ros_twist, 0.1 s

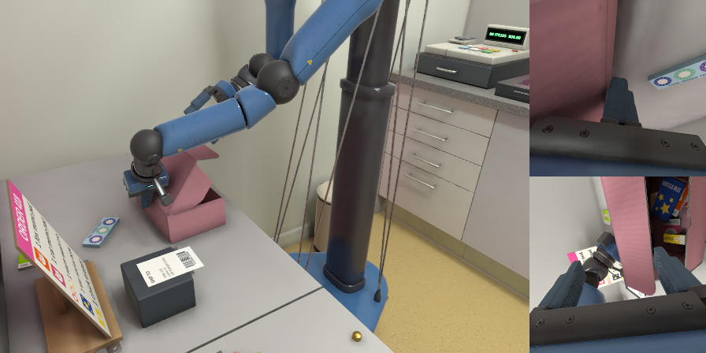R 451 2 244, 82 1 -57, -57 0 -82, 94. L 624 4 70, 1 -50 -87, 100 1 1, 0. Base. Camera 814 923 608, -46 -76 -46, -86 51 0

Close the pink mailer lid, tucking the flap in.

right_twist: {linear: {x: 0.053, y: -0.001, z: 0.073}, angular: {x: 0.05, y: 0.09, z: 0.09}}
right_gripper: {position: 0.094}
left_twist: {linear: {x: 0.000, y: 0.000, z: 0.000}, angular: {x: 0.00, y: 0.00, z: 0.00}}
left_gripper: {position: 0.000}
cmd_vel: {linear: {x: 0.000, y: 0.000}, angular: {z: 0.00}}
